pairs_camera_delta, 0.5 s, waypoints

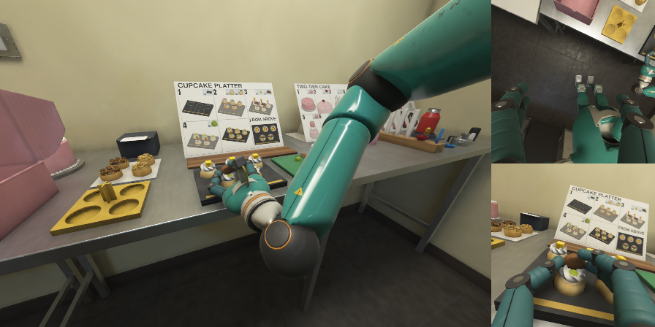R -45 18 401, -42 -36 83, 87 -42 26, 25, tips 0 -22 145, 12 14 144, -12 25 147. L -341 -156 -88, 1 91 41, 77 -26 58, 126, tips 0 75 145, 12 -74 147, -12 -74 147. Base. Head -39 24. Camera 234, 0 -91 -41

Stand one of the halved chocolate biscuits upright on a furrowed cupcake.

R: position x=+0 y=+1 z=+0 rotation rx=-0.1 ry=+0.0 rz=-0.1 grip=-15 thumb thumb_x=+0 thumb_y=+9 thumb_z=-3 index index_x=+0 index_y=+0 index_z=+0 middle middle_x=+0 middle_y=-14 middle_z=-4 | L: position x=+0 y=+0 z=+0
